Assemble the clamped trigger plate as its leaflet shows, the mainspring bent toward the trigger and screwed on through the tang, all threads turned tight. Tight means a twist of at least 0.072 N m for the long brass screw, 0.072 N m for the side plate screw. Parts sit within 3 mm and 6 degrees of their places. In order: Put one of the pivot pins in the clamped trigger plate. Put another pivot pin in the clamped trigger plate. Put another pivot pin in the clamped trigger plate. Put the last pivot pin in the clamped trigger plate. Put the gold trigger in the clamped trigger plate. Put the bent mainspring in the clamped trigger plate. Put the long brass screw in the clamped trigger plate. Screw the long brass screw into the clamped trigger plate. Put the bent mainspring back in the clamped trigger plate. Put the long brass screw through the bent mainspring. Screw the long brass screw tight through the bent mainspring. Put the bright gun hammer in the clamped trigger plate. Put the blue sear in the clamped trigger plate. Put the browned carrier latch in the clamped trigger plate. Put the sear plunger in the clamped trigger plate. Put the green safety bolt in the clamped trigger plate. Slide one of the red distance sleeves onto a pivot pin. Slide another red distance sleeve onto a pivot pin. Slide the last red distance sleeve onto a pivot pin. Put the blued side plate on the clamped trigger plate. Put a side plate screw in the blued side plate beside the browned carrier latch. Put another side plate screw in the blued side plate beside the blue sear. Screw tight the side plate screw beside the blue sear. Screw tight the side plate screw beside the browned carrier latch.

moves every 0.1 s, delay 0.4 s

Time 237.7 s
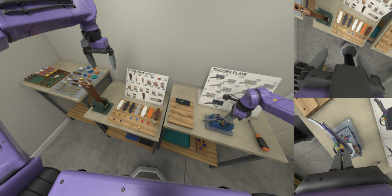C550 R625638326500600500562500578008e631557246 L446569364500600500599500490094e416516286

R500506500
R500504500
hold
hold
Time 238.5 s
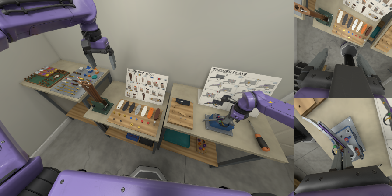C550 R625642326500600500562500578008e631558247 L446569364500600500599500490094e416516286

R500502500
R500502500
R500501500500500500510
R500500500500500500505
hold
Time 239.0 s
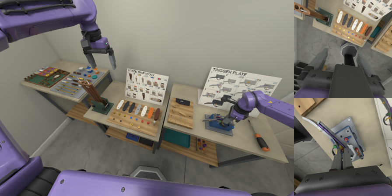C550 R625643326500600500562500578008e631558248 L446569364500600500599500490094e416516286

hold
hold
R499494500
R498489502
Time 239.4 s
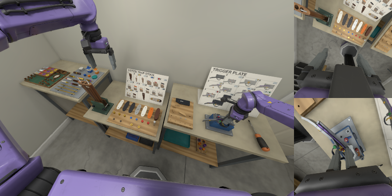C550 R625643326500600500562500578013e631558248 L446569364500600500599500490094e416516286

R491484510500498500500
R481484521500496500500
R467489535500493500500
R456497546500491500540
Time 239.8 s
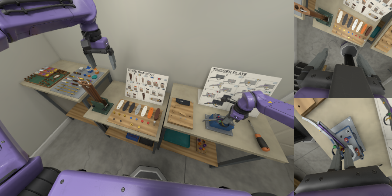C550 R624641326500600500562500578013e631557247 L446569364500600500599500490094e415516286

R450505553500490500540
R447510556501490500539
R446514556501489501500
R446516556501489501500
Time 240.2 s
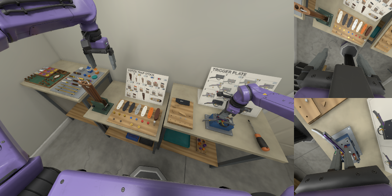C550 R616637336501600499557500582027e626552259 L446569364500600500599500490094e415516286

R447519555501489501500
R448521554501490500500
R453523549501491500500
R459524542501492500500
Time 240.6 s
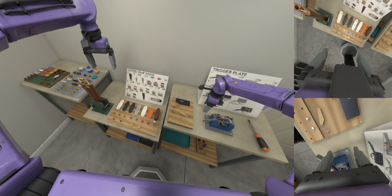C550 R595642358500600499544501590066e613553281 L446569364500600500599500490094e416516286

R470524531501494500500
R480522522501496500500
R490515512
R496507505501499500500
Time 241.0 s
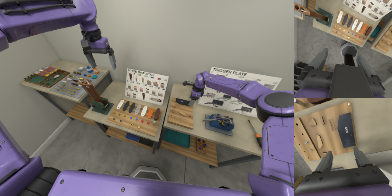C550 R579650374500600499535501594066e595563297 L446569364500600500599500490094e416516286

hold
hold
hold
hold
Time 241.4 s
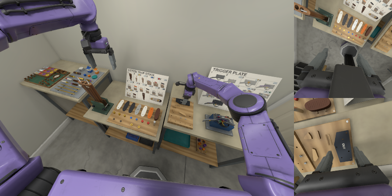C550 R575655379500600499532500595066e586570301 L446569364500600500599500490094e416516286

hold
R501500501
hold
R501500500
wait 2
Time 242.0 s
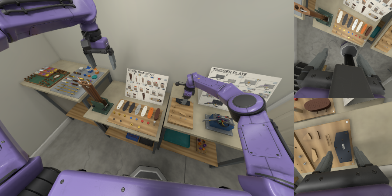C550 R575655379500600500532500595066e587570301 L446569364500600500599500490094e416516286

hold
R500506500
R500512500
R500515500
R500513500
R499509500
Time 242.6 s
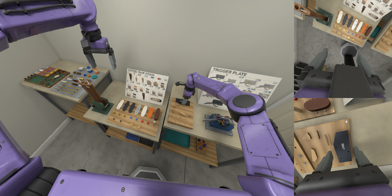C550 R576655379500600500532500595066e586570301 L446569364500600500599500490094e416516286

hold
hold
R500500499500500500460
R500500499500500500460
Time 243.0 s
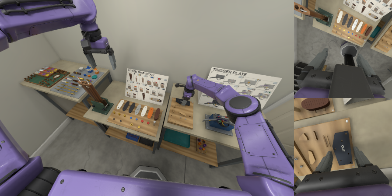C550 R576660379500600500532500595066e585574302 L446569364500600500599500490094e416516286

R501500500500500500460
R500500500500500500490
R500500500500500500490
R500500500500500500490
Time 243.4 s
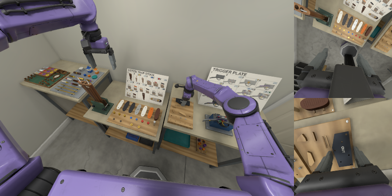C550 R576661379500600500532500595053e585574302 L446569364500600500599500490094e416516286

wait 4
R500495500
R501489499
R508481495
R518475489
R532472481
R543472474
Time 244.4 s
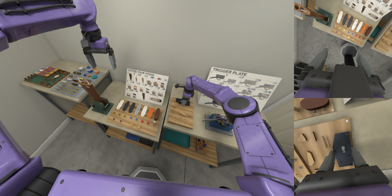C550 R576659379500600500532500595053e585573301 L446569364500600500599500490094e416516286

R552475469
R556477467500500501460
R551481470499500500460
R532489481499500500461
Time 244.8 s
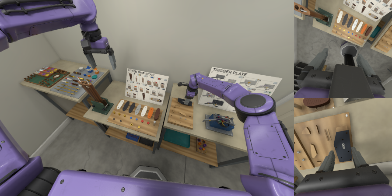C550 R583652375501600500532499595054e597564296 L446569364500600500599500490094e416516286

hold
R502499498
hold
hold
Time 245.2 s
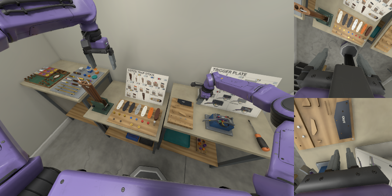C550 R601644364500600501532499595000e609558286 L446569364500600500599500490094e415516286

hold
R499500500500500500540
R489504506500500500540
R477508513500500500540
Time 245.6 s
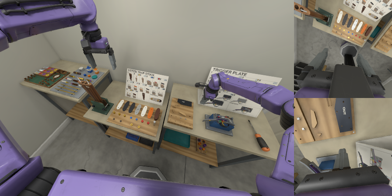C550 R602643363500600500532500595000e610558285 L446569364500600500599500490094e416516286

R464513521500501500526
R457517525
R456519526
R459519523
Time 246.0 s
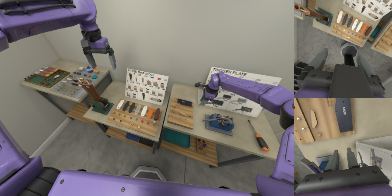C550 R599644365500600500532500595052e607559288 L446569364500600500599500490094e415516286

R469518518501501500500
R477516513
R487511507
hold
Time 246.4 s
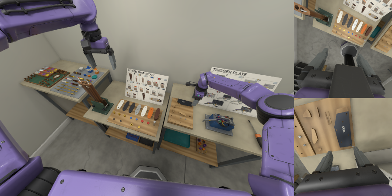C550 R585651373500600499533501594066e596565296 L446569364500600500599500490094e416516286

R499501501
hold
hold
R501506500
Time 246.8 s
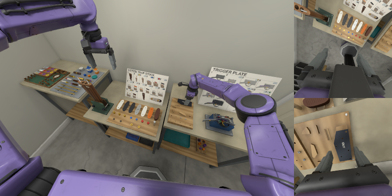C550 R579655377500600500534500594066e590569300 L446569364500600500599500490094e416516286

R500512500
R500516500
R500514500
R500509500
hold
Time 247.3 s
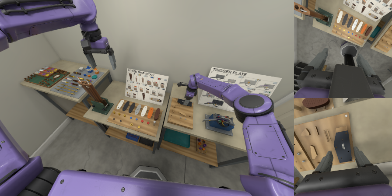C550 R579656377500600500534500594066e590570300 L446569364500600500599500490094e416516286

hold
R500500500500500500460
R500500500500500500460
R500500500500500500460
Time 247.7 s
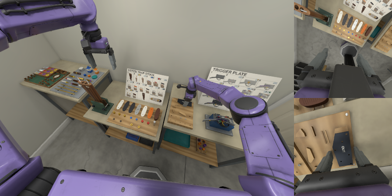C550 R579661377500600500534500594066e589573300 L446569364500600500599500490094e416516286

R500500500500500500490
R500500500500500500490
R500500500500500500490
hold
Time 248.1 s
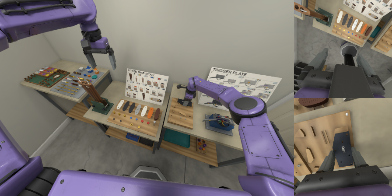C550 R579661377500600500534500594053e589573300 L446569364500600500599500490094e416516286

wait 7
R499495500
R501489499
R510480494
R521474487
R537469478
R550468470
R559470465
R563473462499499501500
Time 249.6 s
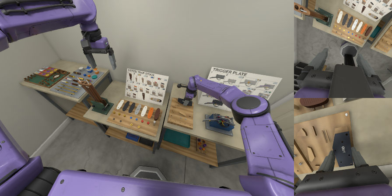C550 R582655375500600500533500594053e593568298 L446569364500600500599500490094e416516285

R564477461
R564480461499499500500
R560484464
R553488468
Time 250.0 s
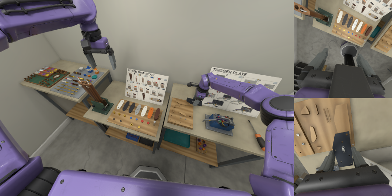C550 R597646366500600501533499594053e609559286 L446569364500600500599500490094e416516286

R543496474
R532502480
R519503489
hold
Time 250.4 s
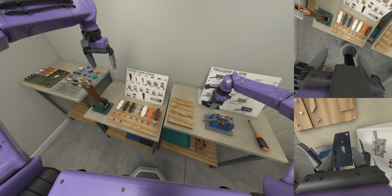C550 R619639353500600501532500595053e620556272 L446569364500600500599500490094e415516286

R502499499500499500500
hold
hold
R499500490
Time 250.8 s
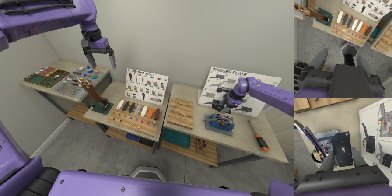C550 R629640347500600500532500595053e623557268 L446569364500600500599500490094e415516286

R498500481
R498500473e512498475
R497500471e511497474
R497500471e511500473
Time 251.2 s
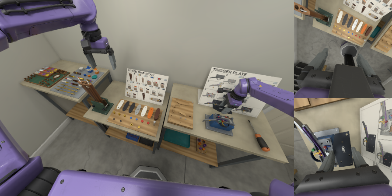C550 R629640346500600500532500595053e624557267 L446569364500600500599500490094e416516286

R496500473
R497500479
R497501487
R499502494
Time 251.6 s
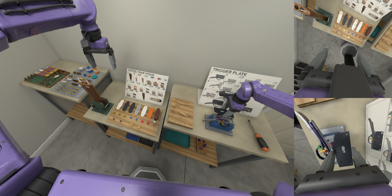C550 R629640337500600500531500595053e628556257 L446569364500600500599500490094e415516286

R499503498
R500503500
R500503500
R500504500
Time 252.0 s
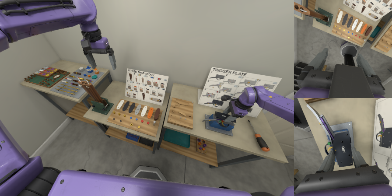C550 R628641331500600500532500595053e630558252 L446569364500600500599500490094e415516286

R499504500
R499503500
hold
hold
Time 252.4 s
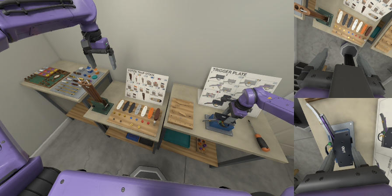C550 R628642331500600500532500595053e630558252 L446569364500600500599500490094e415516286

hold
hold
R500500499500500500510
R500500499500500500506
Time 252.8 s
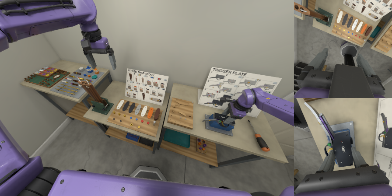C550 R628643331500600500532500595053e630558252 L446569364500600500599500490094e416516286

hold
hold
R500497500
R500491500
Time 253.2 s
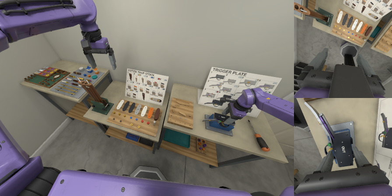C550 R628643331500600500532500595059e630558252 L446569364500600500599500490094e416516286

R495484501500497500500
R486477502500493500500
R471477504500485500500
R454481506500476500500
R440489508500469500460
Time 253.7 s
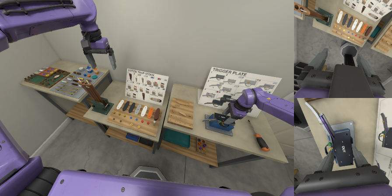C550 R628641331500600500531500595059e630558251 L446569364500600500599500490094e415516286

R433496509500466500460
R431504509500465500462
R430511508500464500500
R431518508500465501500
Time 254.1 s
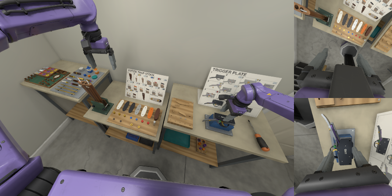C550 R614634333500600500506500600055e628554254 L446569364500600500599500490094e415516286

R434524508500466501500
R442530507500470501500
R453534506500476501500
R467535504500483501500
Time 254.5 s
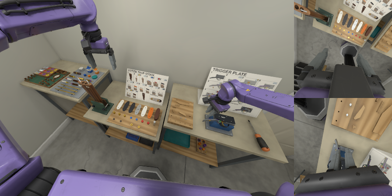C550 R590637336501600500464500593017e622550266 L446569364500600500599500490094e416516286

R480533503500490501500
R491525501501495501500
R497514501
hold
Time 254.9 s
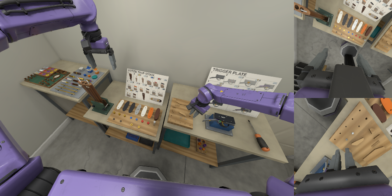C550 R574646338501600500439501579017e615552278 L446569364500600500599500490094e416516286

R500501500
R500500500500500500500
hold
R500504500
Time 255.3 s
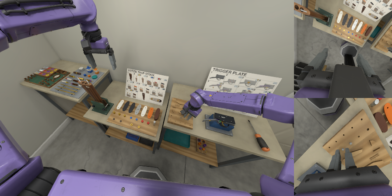C550 R570654339500600500434500575017e613555281 L446569364500600500599500490094e415516286

R500510499
R501514499
R501515500
R500511500
R500506500
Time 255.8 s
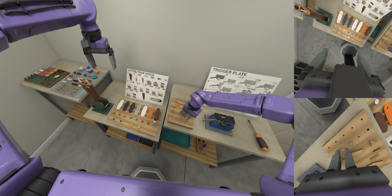C550 R570655339500600500434500575017e613555282 L446569364500600500599500490094e416516286

hold
hold
R500500500500500500483
hold
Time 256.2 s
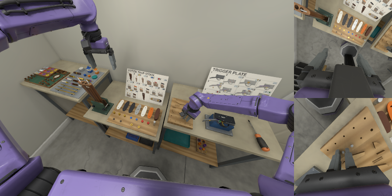C550 R570660338500600500434500575017e612557283 L446569364500600500599500490094e416516286

hold
hold
hold
hold
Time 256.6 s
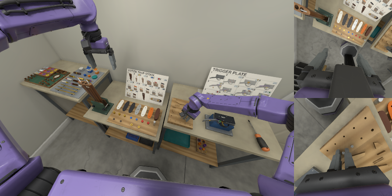C550 R570660339500600500434500575008e612557283 L446569364500600500599500490094e416516286

R500495500
R500489500
R504478499
R511470499
R526464497500499500500
R540463496
R554466494499498500500
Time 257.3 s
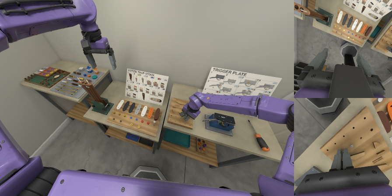C550 R570657339500600500434500575008e613556282 L446569364500600500599500490094e416516286

R561471494
R566477493499498499500
R568482494500498499500
R569486494500498499500
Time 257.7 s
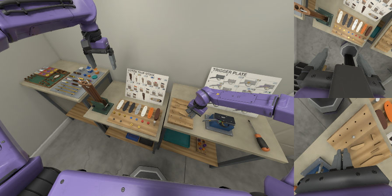C550 R582644338500600501433499574008e619551272 L446569364500600500599500490094e416516286

R570490494500498499500
R570493493499498499500
R568497493499498499500
R562501494
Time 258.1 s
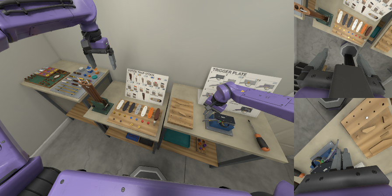C550 R605636335500600501431499572008e626552259 L446569364500600500599500490094e416516286

R554505495500498499500
R541510496
R529513497
R516510498
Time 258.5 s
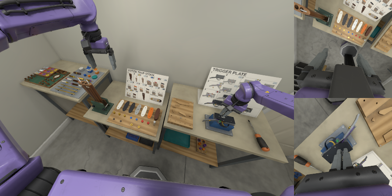C550 R626635333499600500430500571008e629555253 L446569364500600500599500490094e415516286

R508505499
hold
hold
hold
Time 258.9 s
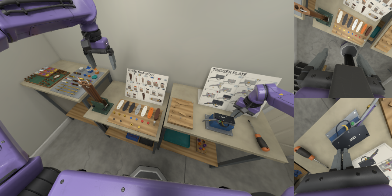C550 R640638332500600500429500570008e629557253 L446569364500600500599500490094e415516286

R499502500
R499504500
R499505500
R499505500
R500505500
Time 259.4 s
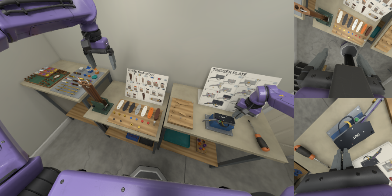C550 R641639332500600500429500570008e630557253 L446569364500600500599500490094e416516286

R500505500
hold
hold
hold
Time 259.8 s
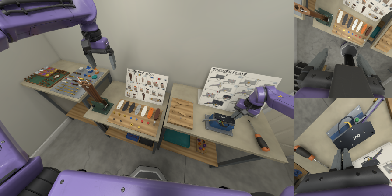C550 R641640331500600500429500570008e630557253 L446569364500600500599500490094e416516286

R499501500500524501500
R499501500500548501500
R499501500500566500500
R499501500500571500500
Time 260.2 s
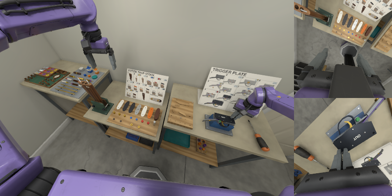C550 R641641332501600500429500571008e630558253 L446569364500600500599500490094e416516286

R500501500500572500500
R500501500500573500500
R500501500500573500500
R500501500500572500500
